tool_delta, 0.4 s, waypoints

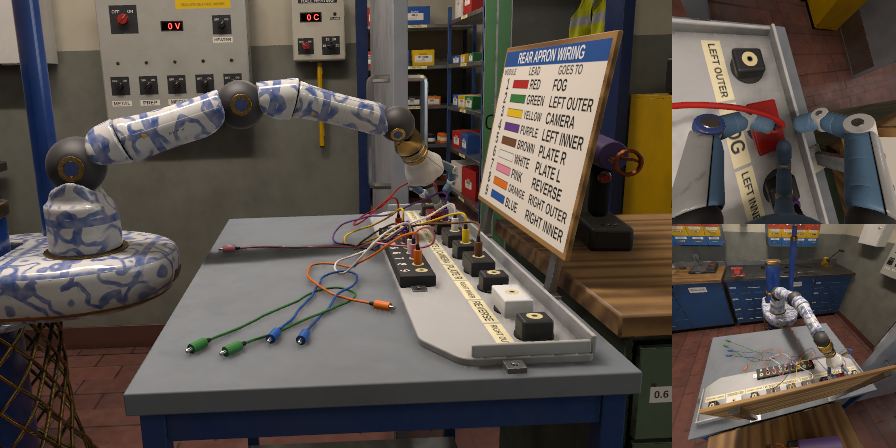R 239 279 1462, 46 73 50, 79 -6 -62, 26, tips 0 -20 133, 17 10 133, -20 12 132. Base. Camera 1203, -1 22 97, 100 3 0

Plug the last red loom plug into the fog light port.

R491491457500500500499t500500500i500500500m501499500 B500500500
